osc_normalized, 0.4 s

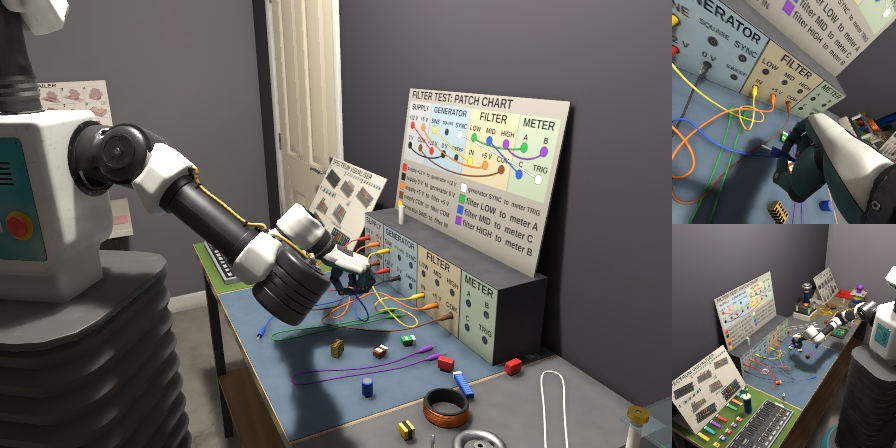R 295 -502 108, 0 -9 -100, 20 -98 9, 1, tips 18 35 106, 19 56 108, 7 46 62, -10 43 56, -22 42 51. Base. Camera -745 -665 637, 93 18 -32, 18 -98 -3

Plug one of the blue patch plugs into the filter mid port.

[0.055, -0.192, 0.061, -0.022, -0.333, -0.557, 1.00, 0.000, 0.000, 0.000, 0.000, 0.000, 0.000, 0.000, 0.000, 0.000, 0.000, 0.000, 0.000, 0.000, 0.000, 0.000, 0.000, 0.000, 0.000]
